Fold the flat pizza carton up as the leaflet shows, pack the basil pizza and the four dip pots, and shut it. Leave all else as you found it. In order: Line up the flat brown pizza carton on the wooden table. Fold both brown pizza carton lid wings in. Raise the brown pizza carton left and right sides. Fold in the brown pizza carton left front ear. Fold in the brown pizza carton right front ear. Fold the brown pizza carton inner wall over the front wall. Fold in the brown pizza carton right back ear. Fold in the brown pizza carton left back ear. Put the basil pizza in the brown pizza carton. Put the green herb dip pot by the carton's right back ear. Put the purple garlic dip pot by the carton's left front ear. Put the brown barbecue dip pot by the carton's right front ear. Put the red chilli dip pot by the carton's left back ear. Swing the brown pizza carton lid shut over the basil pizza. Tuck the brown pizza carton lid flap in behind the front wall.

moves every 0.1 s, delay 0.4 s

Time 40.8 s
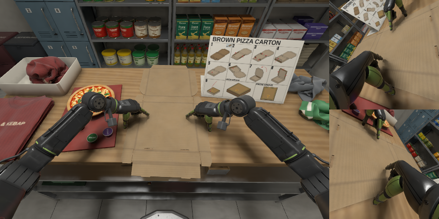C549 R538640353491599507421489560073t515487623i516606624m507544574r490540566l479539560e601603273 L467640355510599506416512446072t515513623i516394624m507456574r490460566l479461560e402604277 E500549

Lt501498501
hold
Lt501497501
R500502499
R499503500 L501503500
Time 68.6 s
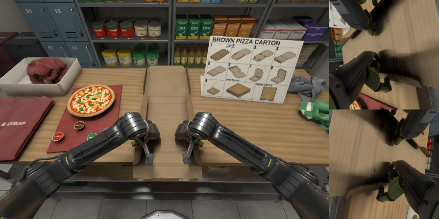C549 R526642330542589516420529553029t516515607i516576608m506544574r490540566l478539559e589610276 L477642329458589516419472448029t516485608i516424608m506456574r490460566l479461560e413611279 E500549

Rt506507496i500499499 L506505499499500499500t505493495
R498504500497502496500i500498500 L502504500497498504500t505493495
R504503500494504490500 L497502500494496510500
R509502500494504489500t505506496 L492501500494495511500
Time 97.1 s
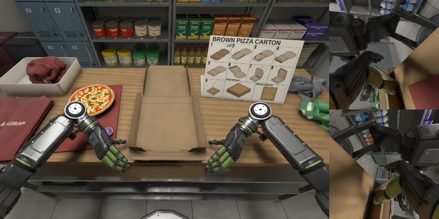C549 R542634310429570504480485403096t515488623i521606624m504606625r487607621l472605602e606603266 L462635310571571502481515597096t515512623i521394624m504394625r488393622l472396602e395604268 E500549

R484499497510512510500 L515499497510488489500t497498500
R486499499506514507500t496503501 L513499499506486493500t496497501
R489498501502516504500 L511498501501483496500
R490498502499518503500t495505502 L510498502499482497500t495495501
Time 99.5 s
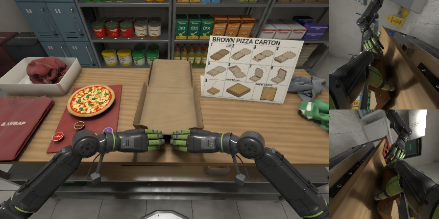C549 R521631321472583549404475486095t515495625i521605624m504606625r487604622l473605602e603613249 L482631320530582549404524517096t516506625i521394624m504393625r486396622l472396602e397614251 E500549

R500498506482507501500 L498500495509503497500r502500500l500502501
R500500507484508499500l502499501 L498501494513503497500r502500500l499502502
R500501507485510497500r498502500l503498501 L499503494517501498500
R499501507487510497500 L500504494518499500500r501500500
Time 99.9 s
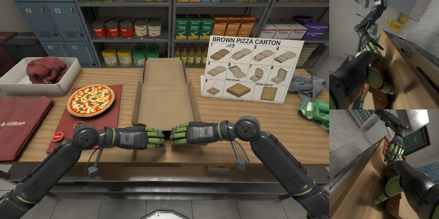C549 R521631322472593525404472497096t515488623i521605624m504606625r487606622l472607601e600612258 L482631319534582545406527521096t515512623i521394624m504393625r485393622l473393600e396613250 E500549

R500501505490508497500 L501504496516496502500
R500500503494505498500r498502499 L502505499513491505500e512511477
Rl503497502 L504505501510488507500e521517478
Rr498503499 L503502501506491505500e517513485
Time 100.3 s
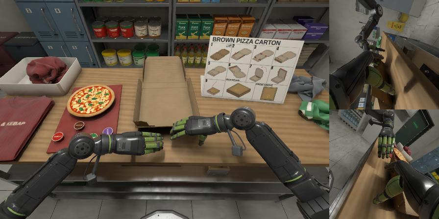C549 R521631325476597506404475516096t515488623i521605624m504606625r486606622l471607600e597612264 L482632318538571560408525529096t515512623i521394624m504393625r487393622l472396602e394613242 E500549

R501500499l504496502
Rl504495503
Rr498503499l504494503
Rr498504498
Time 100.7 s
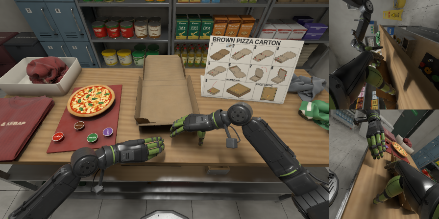C549 R521631326478598500405479523096t515488623i521605624m504606625r487606622l471608600e596612266 L483633319525561576403514520096t515512623i521394624m504393625r488393622l472397603e400618234 E500549

Rr498505498l504495503
hold
Rr497506498l504494503
Rr497506498
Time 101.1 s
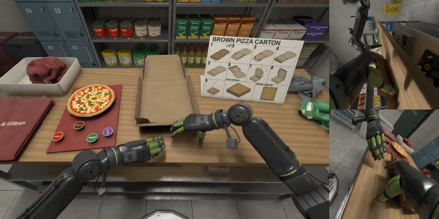C549 R521631326478598500405479523096t515488623i521605624m504606625r488605622l472606601e596612265 L483633319523560576403513519096t515512623i521394624m504393625r488393622l472397603e400618233 E500549

hold
Rr497507498l504493503
hold
Rl504493504
Rr496506497
hold
Rl505491504
hold
Rl505491504
Rr495507498l505490505
Rr495508498
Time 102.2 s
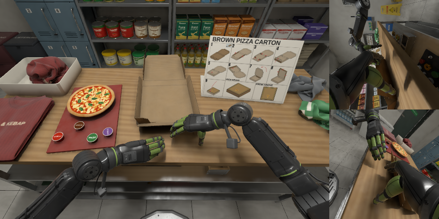C549 R521631326478598500405479523096t515488623i521605624m504606625r488606621l472605602e597612265 L483633319523560576403513519096t515512623i521394624m504393625r488393622l472397603e400618233 E500549

hold
Rl505491504
hold
Rr495505498l505495502
Rl504497501
R500499499
R503488497 L497489499
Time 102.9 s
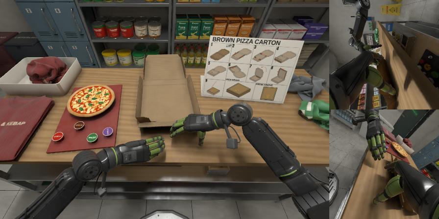C549 R521631326478598500405479523096t515488623i521605624m504606625r488608621l472601604e596612265 L483633319523560576403513519096t515512623i521394624m504393625r488393622l472397603e400618233 E500549

R509474495r495504498l504499501 L494476499
R512467496l502502499e508491504 L492470501499500499500
R511469499500501501500r503496501l497506498 L492471504498499499500
R509477508500502501500r504495502l496506497 L493478512495496498500e503501517
R508486517501504501500 L494485521491494495500e510506522
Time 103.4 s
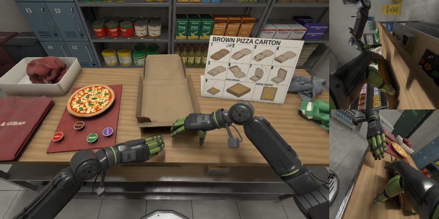C549 R523626325478598500405479523096t515488623i521605624m504606625r484612620l476597606e598610266 L481629319523560576403513519096t515512623i521394624m504393625r488393622l472397603e399617234 E500549

R507493525501505501500 L495491528488492494500
R506497528502505502500r501499500 L495494531487491493500
R505499529502505502500 L495495531486490493500
R505499529502506501500 L495495531486490493500
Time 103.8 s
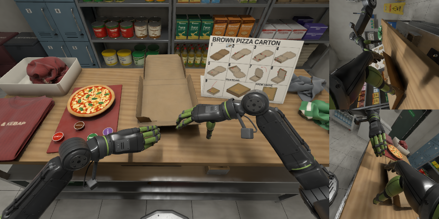C549 R527616329477597502406477526096t515488623i521605624m504606625r487608621l473601604e600607269 L478619324522565573403518513096t515512623i521394624m504393625r488393622l472397603e399617242 E500549

R505498529502506501500 L495495531487491493500
R505498530502506502500 L495495532487491493500
R505499529502506502500 L495496531486490494500e516497528
R505499529502506501500 L494496531486490494500e517496528
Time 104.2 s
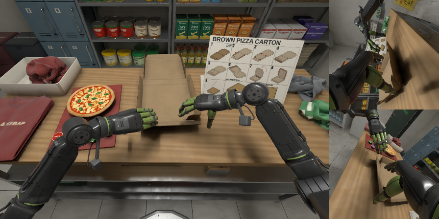C549 R529616341475597505409475533096t515488623i521605624m504606625r488607621l473601604e597606274 L476618337519577561404528495096t515512623i521394624m504393625r488393622l472397603e405618254 E500549

R505498530502506501500 L494496531487491493500
R505498529502506501500 L494495532487491493500
R505498529503506502500 L495495532486490493500
R505498529503506502500 L495496531486490494500
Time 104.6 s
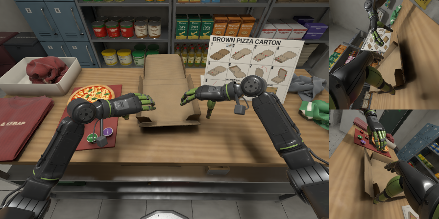C549 R531616354473596510413471540096t515488623i521605624m504606625r488607621l473601604e593604279 L474617350520586546409534475096t515512623i521394624m504393625r488393622l472397603e411617265 E500549

R506498529502506501500 L495497531487490494500
R505497529502505501500 L494496531487491493500
R503498520502504501500 L495496522491493495500
R501499508
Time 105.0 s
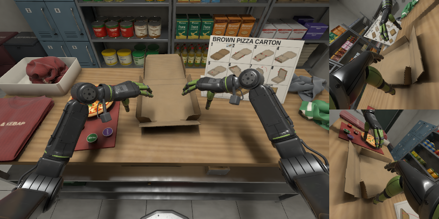C549 R533615367472595515418468547096t515488623i521605624m504606625r488607621l473601604e589602284 L471616364523592530418535455096t515512623i521394624m504393625r488393622l472397603e416612277 E500549

L500499499
hold
hold
hold
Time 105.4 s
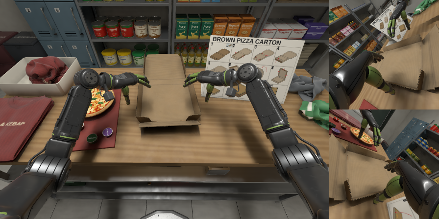C549 R535615376471594518421466551096t515488623i521605624m504606625r488607621l473601604e586600288 L470615372527594520425534443096t515512623i521394624m504393625r488393622l472397603e420608284 E500549

R500514500 L500514500
R499527500 L501528500
R498534500500499500500 L502534499500499500500
R497530500 L504530500
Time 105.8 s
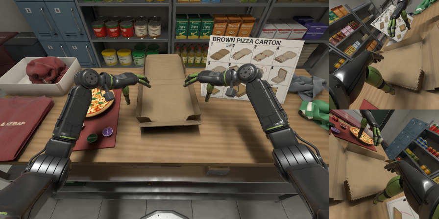C549 R535615376471594518421466551096t515488623i521605624m504606625r488607621l473601604e586600288 L470615373527594521425534443096t515512623i521394624m504393625r488393622l472397603e419608285 E500549

R492520499 L509521500
R486509498 L515510500
R482502498 L517502499
R483497498500500500500 L517498499
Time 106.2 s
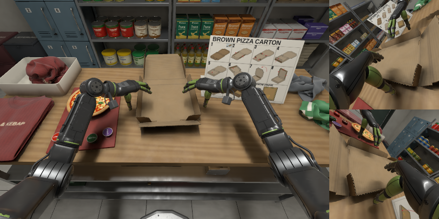C549 R534628377471594518420466550096t515488623i521605624m504606625r488607621l473601604e584604286 L471628373527594521426534442096t515512623i521394624m504393625r488393622l472397603e421611281 E500549

R484495498 L516495500
R485496496 L514495498
R489496484 L509496486t502498501
R494497470500501501500t503504502 L504497473500501499500t503496502
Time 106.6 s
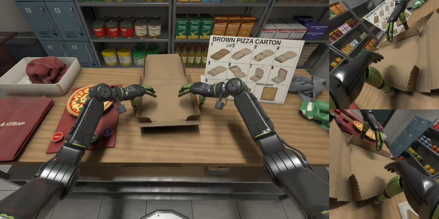C549 R528630377471594518420466550096t514487623i521605624m504606625r488607621l473601604e581605287 L477631373526594521426534442096t514513622i521394624m504393625r488393622l472397603e425612282 E500549

R497498463500502501500t505506503 L502498465t505493503e494514477
R497498462t506508504 L501498464500501499500t506491503e494514476
R497499463500502500500t507510504 L500498465500501500500t507490504
R496499464t507510504 L500499467500501500500t508489504
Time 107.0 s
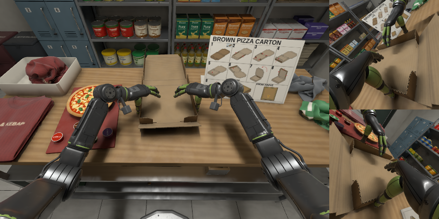C549 R524630370471594518420466550096t511482621i521605624m504606625r488607621l473601604e582608282 L481630368526594521425534443096t511518621i521394624m504393625r488393622l472397603e425615278 E500549

R496499463499502501500t508511504 L501499467500501499500t508488504
R496499463t508511504 L502499466499501499500
R496498463500502501500t509512504 L502498465499501499500t508487504
R497498463 L502498465500501499500t509486504
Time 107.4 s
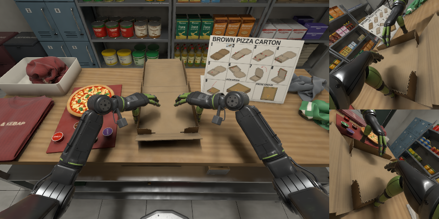C549 R524629356472594519421466552096t512484621i521605624m504606625r488607621l473601604e589613271 L480630354526594521424534444096t512517621i521394624m504393625r488393622l472397603e421620269 E500549

R496499462500502501500t509513504 L502499465500501499500t509486505
R496499465t509513504 L502499467500501499500t509485505
R496498478t509514505 L502498479t510484505e499504484
R496498492499501501500t509515505 L503498491499500499500
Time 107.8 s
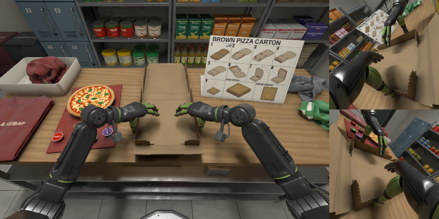C549 R524629341473594520422466553096t513485622i521605624m504606625r488607621l473601604e594615260 L480630340527594520423534446096t513516621i521394624m504393625r488393622l472397603e416622258 E500549

Rt510516505 L504499498t510485504
Rt510517505 Lt511484504
R496499498t510517505
Rt510517505 Lt511483505
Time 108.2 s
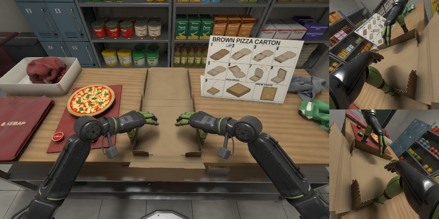C549 R524629332473594520423466554096t513484621i521605624m504606625r488607621l473602604e597616253 L479630332527594520422533447096t513514622i521394624m504393625r488393622l472397603e414624252 E500549

hold
Rt511517505 Lt512482505
R499499499t511518505 L500499499
R509499499 L491499500t512482505
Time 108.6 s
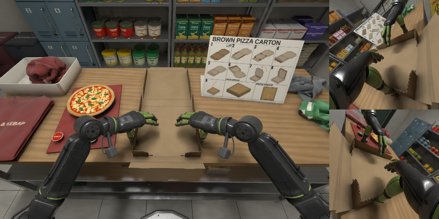C549 R524629332473594519423467554096t514486622i521605624m504606625r488607621l473602604e597616253 L479630332527594519422533447096t514515622i521394624m504393625r488393622l472397603e414623252 E500549

R518497500t510517504 L483497500t511482504
R521492500e511494493 L480492500t508487503
R519484500t503505501 L482484500501500499500t503494501
R513474499501500500500t499498500 L487473499501501500500t499501500
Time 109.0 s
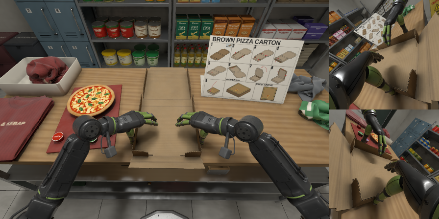C549 R526630332473594519423466554096t518492624i521605624m504606625r488607621l473602603e599615252 L477630332527594519422533448096t518509624i521394624m504393625r488393622l472397603e413623252 E500549

R509470498503497500500t493488498 L492470498502504500500t492511497
R505479494505492500500t492487497 L494478495505508499500t491514496
R505489492507487501500t493489497 L495489492507512499500
R504496490508485501500t496494498 L495496491508515499500t496507498
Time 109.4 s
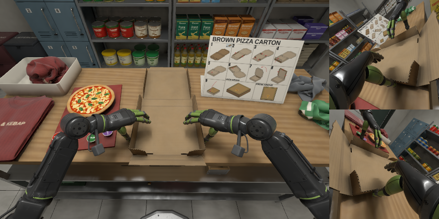C549 R533623332472594520423465554089t524502627i521605624m504606625r488607621l472602603e604612251 L470624332528594519422534448089t525497627i521394624m504393625r488393622l472397603e407620253 E500549

R504498491509484501500 L495499491509516499500e495498496
R504500491509484501500 L495500491510516499500t499501500
R504501491509484501500 L496500491509516499500
R504500490509484500500 L496500490509516499500
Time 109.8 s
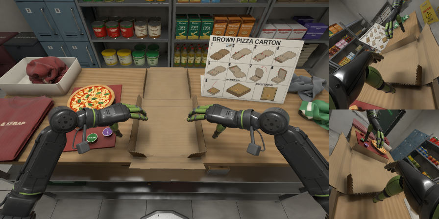C549 R535617330468592524416461537096t516489623i521605624m504606625r488607621l472603603e608608251 L468618330533592523415539465096t516511623i521394624m504393625r488393622l472397603e403617253 E500549

R504500490509484500500 L495500490509517499500
R504500491509484501500 L495500490509516499500
R503500491509483501500 L495500491509516500500
R504500491509483500500 L496501491509516500500
